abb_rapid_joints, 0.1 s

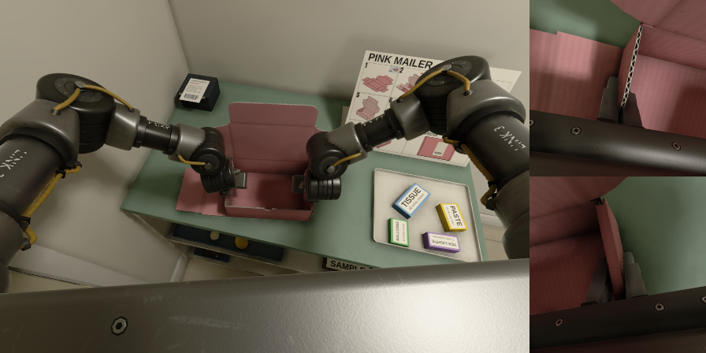R joints 75 16 -125 106 -56 -51 5, 470 -160 33, 46 -4 -89, -13 -99 -2, 15. L joints 74 8 -123 92 -48 -41 -17, 504 74 18, 41 -5 -91, -12 -99 0, 2. Torso joints 830. Base. Camera 112 -5 729, 50 -3 -87, -6 -100 0
T_ROB_R: MoveAbsJ [75.0,16.2,-125.2,105.8,-56.4,-51.2,5.1], vmax, fine, tool0;
T_ROB_R: g_MoveTo 15.4;
T_ROB_L: MoveAbsJ [74.2,8.0,-123.3,92.2,-47.7,-40.6,-17.1], vmax, fine, tool0;
T_ROB_L: g_MoveTo 2.2;
Set_torso [830.2];
Set_base [0.0,0.0,0.0];

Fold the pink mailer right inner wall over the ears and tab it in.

T_ROB_R: MoveAbsJ [75.1,16.2,-125.3,105.1,-56.7,-50.4,4.6], vmax, fine, tool0;
T_ROB_R: g_MoveTo 11.7;
T_ROB_L: MoveAbsJ [72.7,7.6,-124.6,90.9,-44.9,-42.6,-18.7], vmax, fine, tool0;
T_ROB_L: g_MoveTo 0.0;
Set_torso [828.8];
